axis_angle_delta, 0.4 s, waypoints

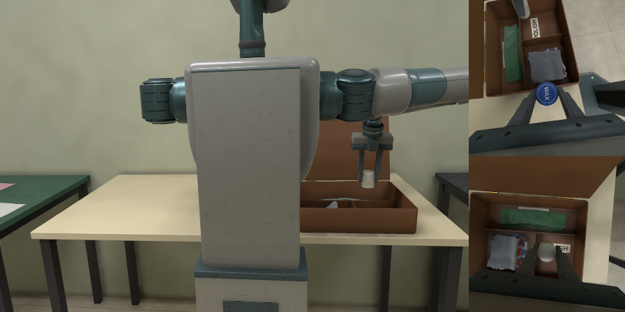R 438 -376 149, 18 0 -98, -7 -100 -1, 41. L 399 -107 133, 0 -37 -93, -100 1 0, 57. Base. Camera -835 -68 535, 97 13 -23, 12 -99 -4

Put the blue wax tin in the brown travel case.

right position: 0.0 0.1 0.1; rotation: -0.95 0.17 0.25 0.1; gripper: 3.7
left position: 0.0 0.1 0.0; rotation: -0.99 -0.08 0.14 0.1; gripper: 5.2
base: -0.1 -10.9 -0.1
